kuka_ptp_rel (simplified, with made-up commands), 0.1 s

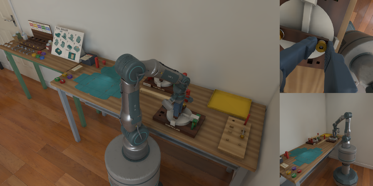R joints 17 -6 133 -2 56 -110, 321 -98 104, -6 -1 -100, -100 -7 6, 24. Torso joints 62. Base. Camera -508 -497 987, 60 50 -62, 63 -78 -2

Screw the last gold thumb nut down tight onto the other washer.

PTP_REL {A1 0.20, A2 -0.10, A3 0.10, A4 1.10, A5 -0.17, A6 11.72}
GRIP(0.4)
